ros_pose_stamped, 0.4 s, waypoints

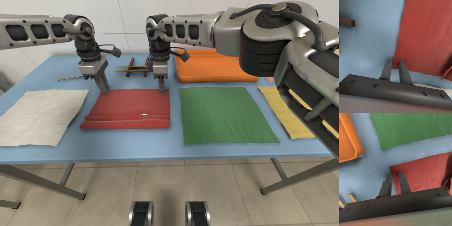R 542 31 16, -5 0 -100, -100 -3 5, 20. L 540 261 16, -5 0 -100, -100 -2 5, 20. Base. Head 0 49. Camera 118 0 344, 66 0 -75, 0 -100 0
right_pose: {position: {x: 0.5421, y: 0.0308, z: 0.0156}, orientation: {x: 0.716, y: -0.697, z: -0.018, w: 0.017}}
right_gripper: {position: 0.0200}
left_pose: {position: {x: 0.5401, y: 0.2607, z: 0.0158}, orientation: {x: 0.715, y: -0.698, z: -0.017, w: 0.017}}
left_gripper: {position: 0.0200}
base: {forward: 0.0000, left: 0.0000, turn_left: 0.000}
head: {pan: 0.000, tilt: 0.849}

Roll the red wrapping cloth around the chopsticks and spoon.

right_pose: {position: {x: 0.5422, y: 0.0309, z: 0.0099}, orientation: {x: 0.716, y: -0.697, z: -0.018, w: 0.017}}
left_pose: {position: {x: 0.5400, y: 0.2609, z: 0.0099}, orientation: {x: 0.715, y: -0.698, z: -0.017, w: 0.017}}
head: {pan: -0.001, tilt: 0.850}
